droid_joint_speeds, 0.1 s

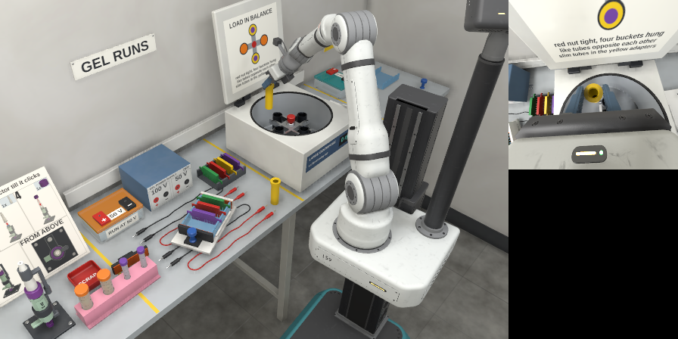R joints 125 26 100 46 24 114, -264 -575 295, -8 -63 -77, -99 12 1, 35. Torso joints 537. Base. Camera 961 316 1117, -61 -48 -63, -62 78 0

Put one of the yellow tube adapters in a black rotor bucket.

[0.19, 0.19, -0.03, 0.34, -0.02, -0.42, 0.71, 0.000, 0.000, 0.000, 0.00]
